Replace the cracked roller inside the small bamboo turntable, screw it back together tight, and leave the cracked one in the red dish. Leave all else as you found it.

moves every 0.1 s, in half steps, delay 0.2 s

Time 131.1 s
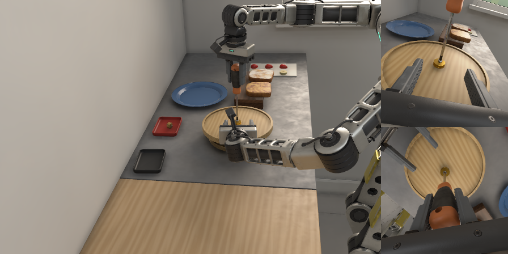C531 R527660580500600500420500559034e585619620 L526688564511518598599500489068e575656469

R500488500500492500500
R500488500500452500500
R500494500500408500500
R498498502500386500500
R498500502500382500500e500494500
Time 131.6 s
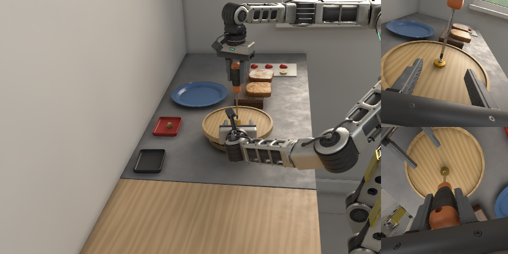C531 R527659580500600500411500546034e585619620 L526688564511518598599500489068e575656469

R500500502500384500500
R500498502500384500500
R500500500500382500500
R498500500500382500500e500494498
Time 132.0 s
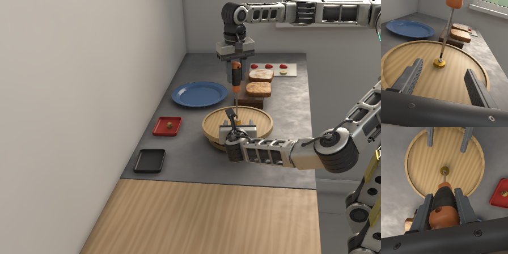C531 R526658581500600500407500462034e586618620 L526688564511518598599500489068e575656469

R498500500500384500500
R498498500500384500500
R498500498500382500500
R498500498500382500500e499492496
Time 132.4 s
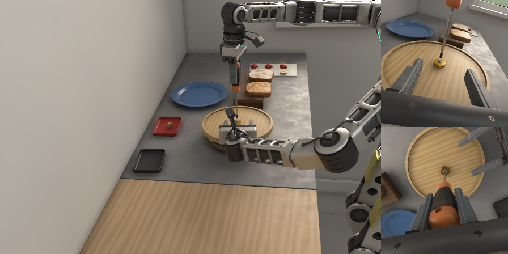C531 R526658581500600500471500404034e586617620 L526688564511518598599500489068e575656469

R500500498500382500500
R500498500500384500500
R500500500500384500500
R500500498500382500500
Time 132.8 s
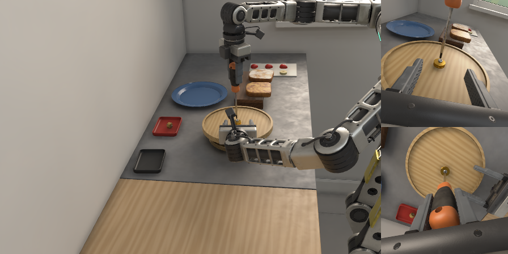C531 R526658581500600500556500417034e586617619 L526688564511518598599500489068e575656469

R500500498500382500500
R500500498500382500500e502494500
R502500498500382500500
R502498500500384500500
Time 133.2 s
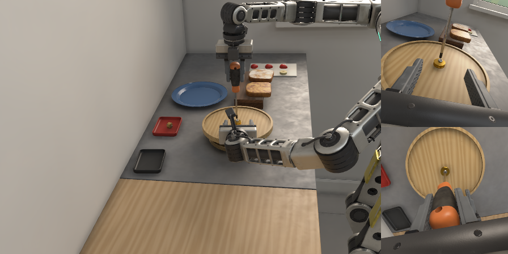C531 R526658580500600500600500491034e585617618 L526688564511518598599500489068e575656469

R502502500500384500500
R500506500500390500500e503498506
R500508500500432500500
R500510500500484500500
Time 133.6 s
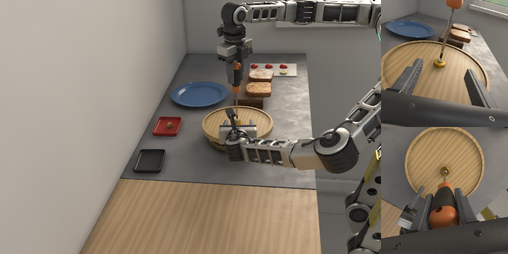C531 R526659580500600500570500572034e586617619 L526688564511518598599500489068e575657469

R500508500498546500500
R498504500500594500500
R498506500500614500500
R498506500500618500500
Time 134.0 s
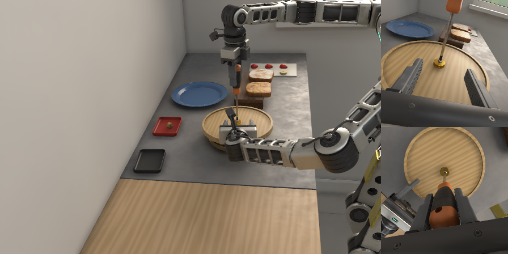C531 R526660580500600500558500581034e586617619 L526688564511518598599500489068e575656469

R498506502500620500500e498500500
R498506502500620500500
R498506502500620500500
R498506502500620500500
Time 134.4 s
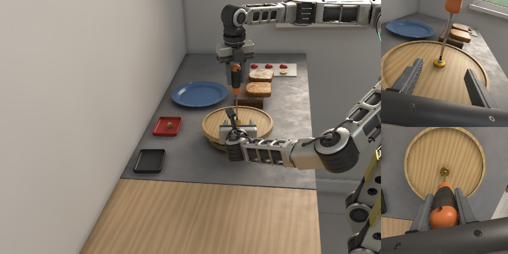C531 R526660580500600500600500508034e585618619 L526688564511518598599500489068e575656469

R498506502500620500500e501500504
R498506500500618500500
R500506500502618500500
R500506500502620500500
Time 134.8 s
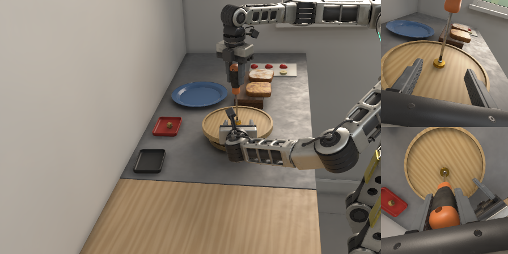C531 R526660581500600499569499428034e586618619 L526688564511518598599500489068e575657469

R500506502500620502500
R500506502500620502500e499504506
R500506502500620500500
R500506500500620500500
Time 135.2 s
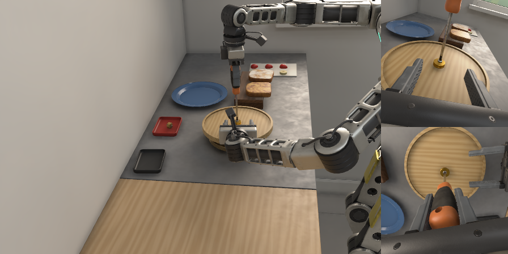C531 R526660581500600500488500401034e585619620 L526688564511518598599500489068e575657469

R500506500502620500500
R500506500502620500500e500498500
R500506500500618500500
R500506500500618500500
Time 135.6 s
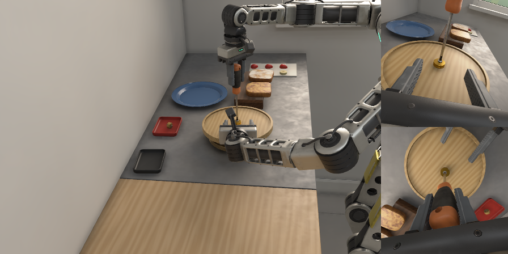C531 R527660581500600500415500447034e585620620 L526688564511518598599500489068e575657469

R500506500500620500500
R500506498502612500500
R500504498502570500500
R500504500500526500500
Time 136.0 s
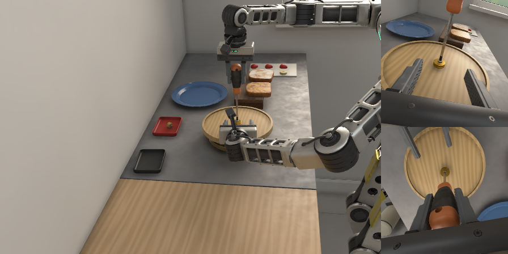C531 R527660581500600499405500532034e585620620 L526688564511518598599500489068e575656469

hold
hold
R500496500
R500488500500492500500
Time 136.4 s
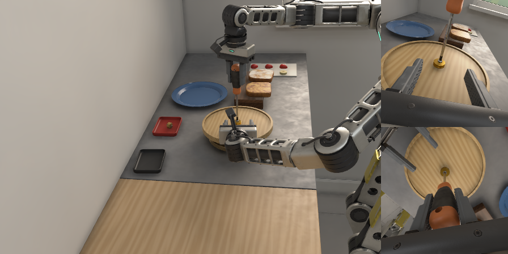C531 R527660580500600500420500560034e585621620 L526688564511518598599500489068e575656469

R500488500500452500500
R500494500500408500500e500488498
R498498500500386500500
R498500502500382500500
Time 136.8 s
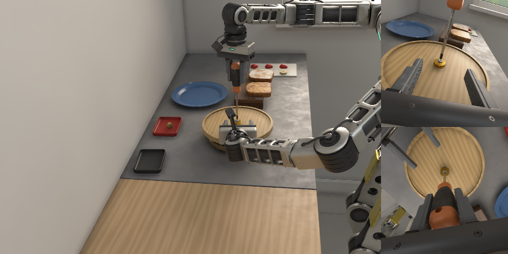C531 R527659581500600500411500546034e585620620 L526688564511518598599500489068e575656469

R500500502500384500500
R500500502500384500500
R498500500500382500500e500490498
R498500500500382500500
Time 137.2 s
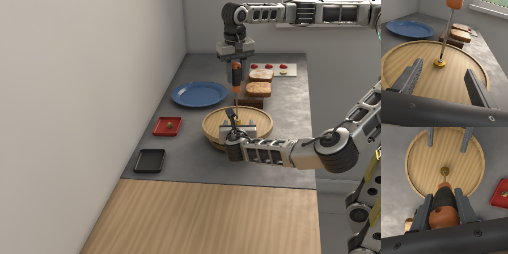C531 R527659581500600500407500462034e585619620 L526688564511518598599500489068e575656469

R498498500500384500500
R498500500500384500500
R500500498500382500500
R500500498500382500500
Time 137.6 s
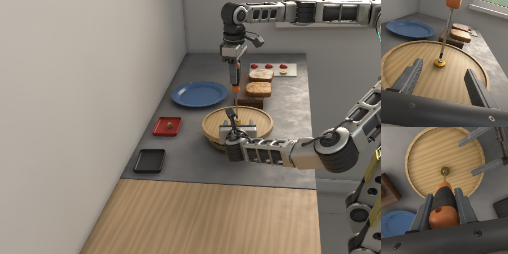C531 R526659581500600500471500404034e585618619 L526688564511518598599500489068e575656469

R500498500500382500500e502492502
R500498500500382500500
R498498500500384500500
R500500498500384500500
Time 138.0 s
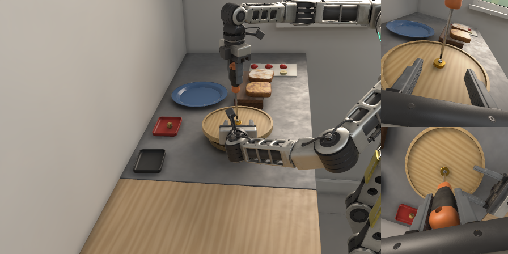C531 R526659581500600500556500417034e585617619 L526688564511518598599500489068e575656469

R500500498500382500500
R500500498500382500500e502492502
R502500498500384500500
R502500500498384500500
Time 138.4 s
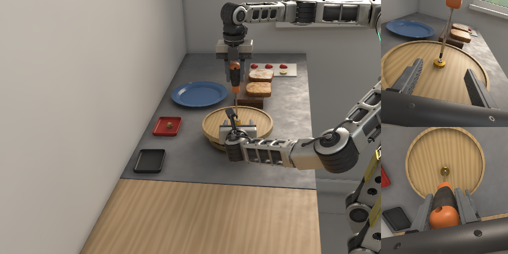C531 R526659581500600500600500491034e585617618 L526688564511518598599500489068e575656469

R502502500500382500500
R500504500500390500500
R500508498500432500500
R500512500500484500500
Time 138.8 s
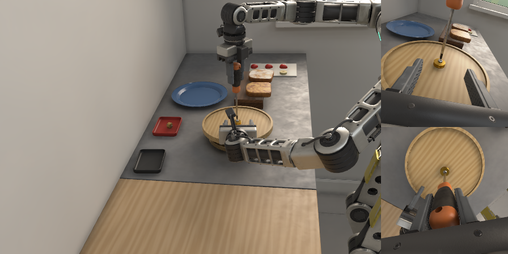C531 R526659580500600500570500572034e586617619 L526688564511518598599500489068e575656469

R500510500500546500500
R498504500500594500500e502498502
R498506500500614500500
R498506500500618500500
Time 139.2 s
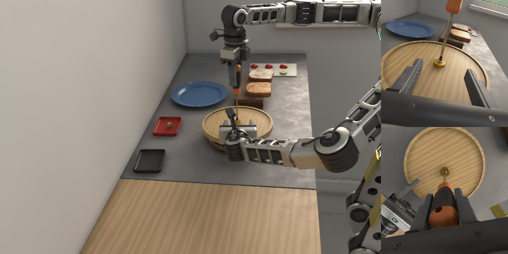C531 R526660580500600500558500581034e585618619 L526688564511518598599500489068e575656469

R498506500500618500500
R498506502500620500500
R498506502500620500500e503500508
R498506502500620500500
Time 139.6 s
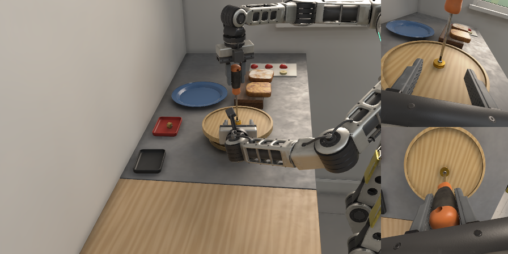C531 R526660580501600500600499509034e585618619 L526688564511518598599500489068e575656469

R498506502500620500500
R498506502500620502500
R500506502500620502500
R498506502500620500500e501500504
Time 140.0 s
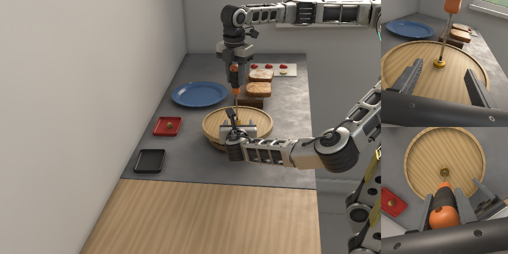C531 R526660581501600500569499428034e585618619 L526688564511518598599500489068e575656469

R498506500502618500500
R500506500502618500500
R500506502502620500500
R500506502500620500500
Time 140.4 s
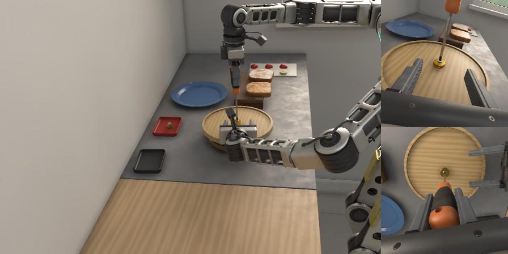C531 R526660581501600499488500401034e585618619 L526688564511518598599500489068e575657469

R500506500500620500500e498502502
R502506500502620500500
R500506500502620500500
R500506500500618500500
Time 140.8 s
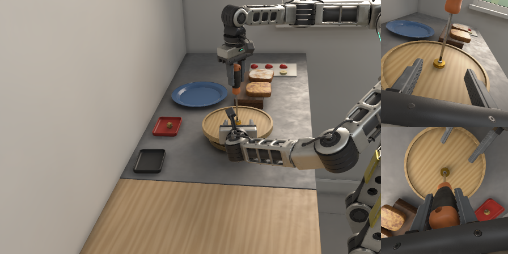C531 R526660581500600499415500447034e585619620 L526688564511518598599500489068e575656469

R500506500500618500500e498504500
R500506498502612500500
R500504500502572500500
R500504500500526500500
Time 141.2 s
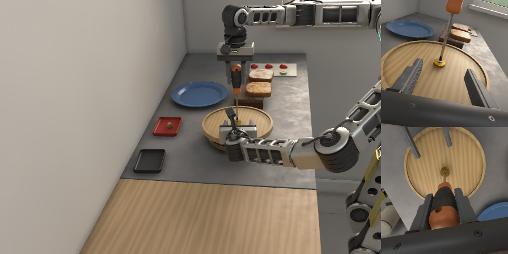C531 R527660581500600499405500532034e585620620 L526688564511518598599500489068e575656469

hold
hold
R500496500
R500488500500492500500
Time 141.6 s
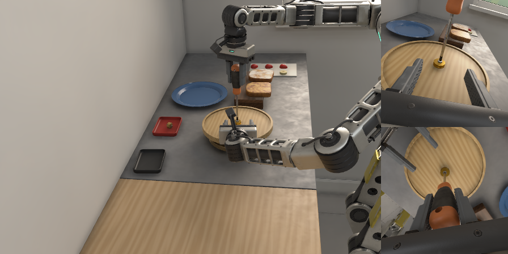C531 R527660580500600500420500559034e585621620 L526688564511518598599500489068e575656469

R500488500500452500500
R500494500500408500500
R498498502500388500500e500490500
R498500502500384500500
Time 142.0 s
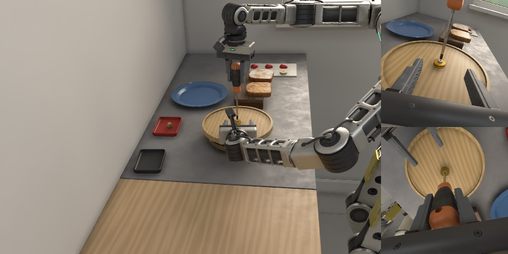C531 R527659580500600500407500537034e585620619 L526688564511518598599500489068e575656469

R500500502500382500500
R500500500500382500500
R498500500500384500500
R498500500500384500500e500494498
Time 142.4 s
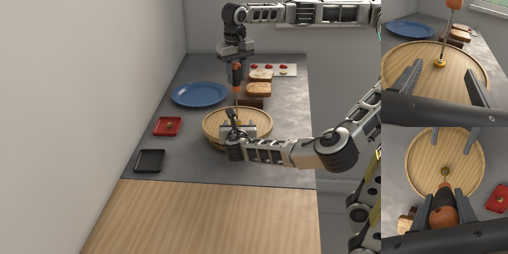C531 R527659581500600500412500452034e585619620 L526688564511518598599500489068e575656469

R500500500500382500500
R498498502500382500500
R498498500500382500500
R500500498500382500500e502492502
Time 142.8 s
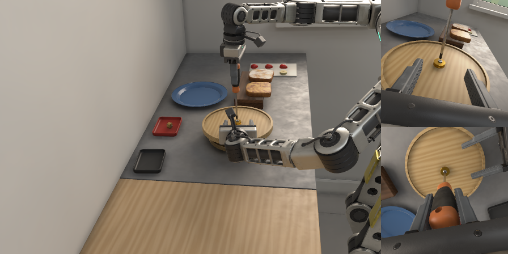C531 R526659581500600500482500402034e585618619 L526688564511518598599500489068e575656469

R500500498500384500500
R498498500500384500500
R500500498500382500500
R500500498500382500500
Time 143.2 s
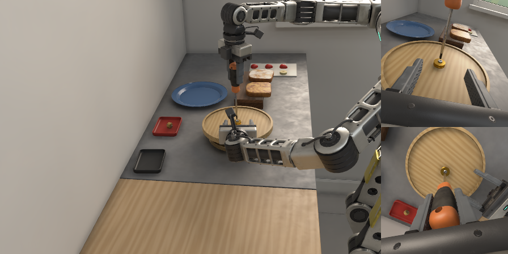C531 R526659581500600500565500424034e586617619 L526688564511518598599500489068e575656469

R500500498500382500500
R500500498500384500500e502494500
R502500498500384500500
R502498500500382500500
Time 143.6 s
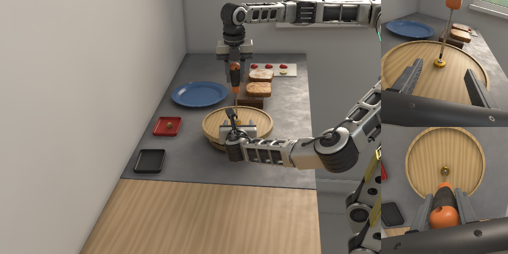C531 R526659580500600500600500502034e585617618 L526688564511518598599500489068e575656469

R502502500500382500500
R500506500498392500500
R500512500498432500500
R500518500500482500500e501502506
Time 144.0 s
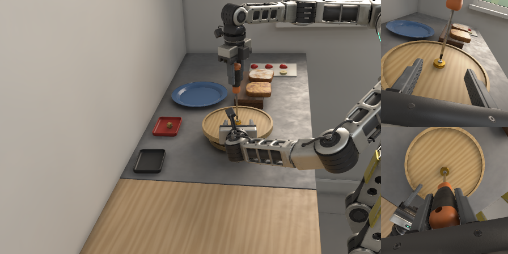C531 R526659580500600500562500579034e585617619 L526688564511518598599500489068e575657469

R500516500500536500500
R498516500500576500500
R498516500500592500500
R498516500500596500500
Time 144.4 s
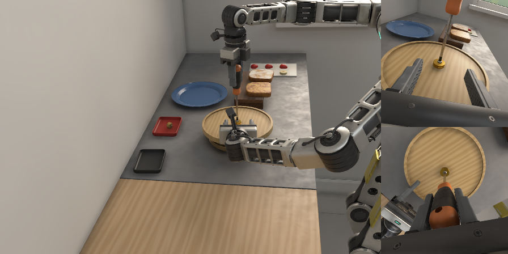C531 R526661580500600500562500579034e586617620 L526688564511518598599500489068e575656469

R496516501500596500500
R496516501500596498500e502506500
R496518501500598500500e500504502
R498518500500598500500
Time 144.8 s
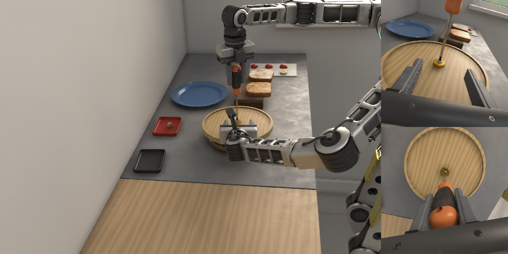C531 R526661580500600500598500521034e585618619 L527688564511518598599500489068e575656469

R496518503500598500500
R496518503498594500500
R496518503498562500500
R496518503500528500500
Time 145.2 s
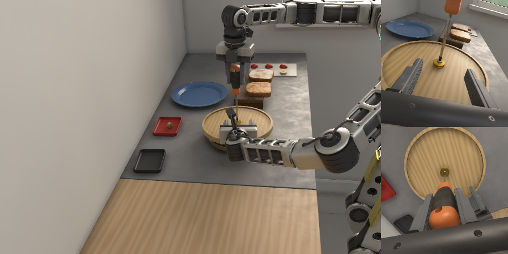C531 R526661580500600500589500454034e585618619 L526688564511518598599500489068e575657469

hold
hold
R498516502500524500500
R498516502500542500500
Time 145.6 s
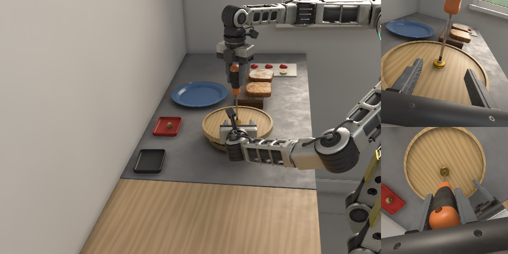C531 R526661580500600500580500440034e585619619 L526688564511518598599500489068e575657469

R496516503500548498500
R496516503500546498500
R496516501502530500500
hold
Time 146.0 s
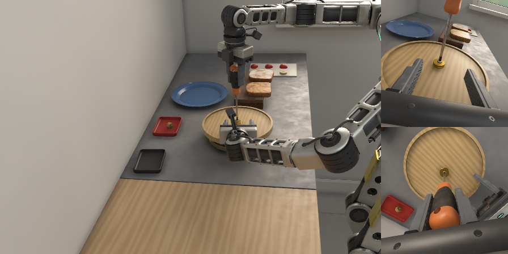C531 R526661581500600499564499423035e585619619 L526688564511518598599500489068e575657469

R498514502500508500500
R498514502500508500500
hold
R498512502 L499494494496500501497
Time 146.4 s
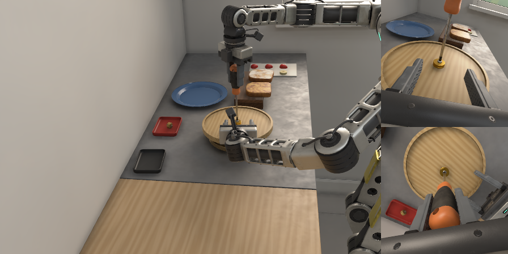C531 R526661581500600499558500419034e585619619 L526688564511518598599500489068e575657469

R498494502e500486500 L499464466478504503500
R500474502502506502500e502480502 L501434439461508508495
R516464496504502514500e505484530 L505428443463508508500
R534470487506496527500 L509440464470508505500
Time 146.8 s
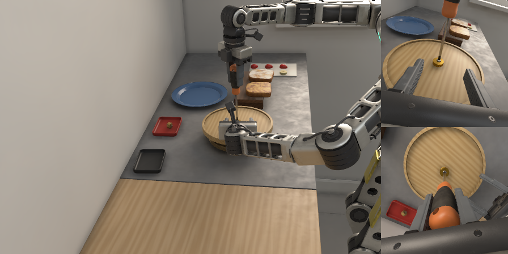C531 R526660581500600499557499418034e585619620 L526683560512528595599501487061e574652466

R539478488507494531500 L509448476474506504500e496442486
R541482488507492531500 L509448480474506504500
R550490480512488539500 L517448491472508504500
R559500475515484548500 L526450508468512505500
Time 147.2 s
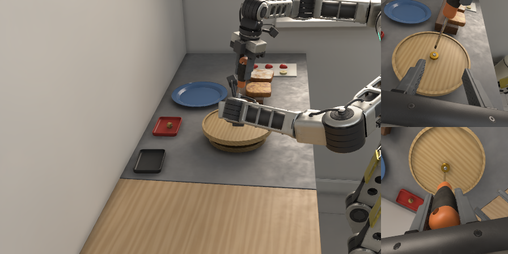C531 R532654579480598504557515420034e587616629 L528669552515550585598501482061e574636458

R565510472518480554500 L526454514468510505500
R570524469523472559500 L515472508480506503500
R570536467530466562500
R562548470534462564500
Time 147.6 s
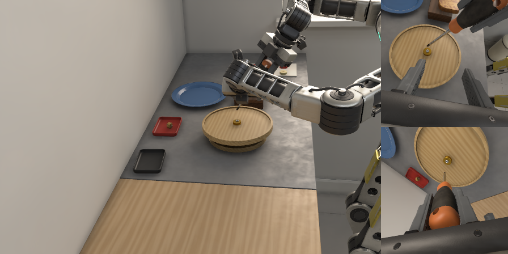C531 R545654573444582511555547431034e590615637 L533659553518568571597500475061e571625460

R553554478536460563500
R543558487537458559500 L500500502500500500500
R532560495541456554500e488510435
R517558505545454554500e492516445
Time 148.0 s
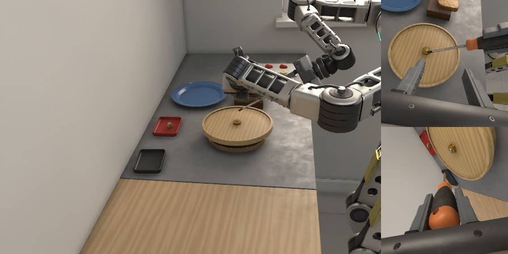C531 R558665568410543506538585464034e587617630 L533659552519569570597500474061e571624461

R508552511546456550500e495538479
R500542514541460540500
R494534515538466535500e513562573 Le500500502
R490526514537466533500e535584636
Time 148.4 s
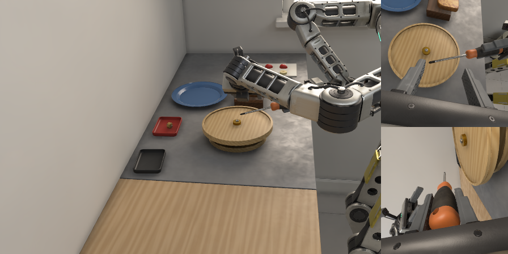C531 R562678569402508482507600503034e585622620 L533659553519569570597500474061e571624461

R483522523544460538500e553560646
R475516524553454541500e555516621
R469510523557452540500e549482598
R465498522558452538500e539456573
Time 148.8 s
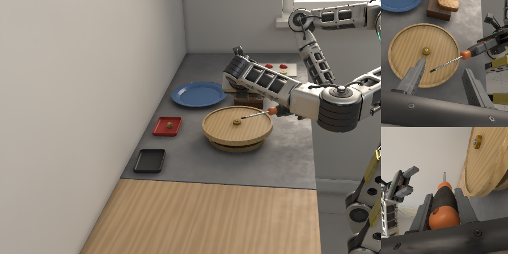C531 R559683573411493454476592532034e592634642 L533659553519569570597500474061e571624461

R460486518560452535500e528436548
R457476511562452533500e518428528
R456466501561452529500e515424516
R456458491563454527500e506422497
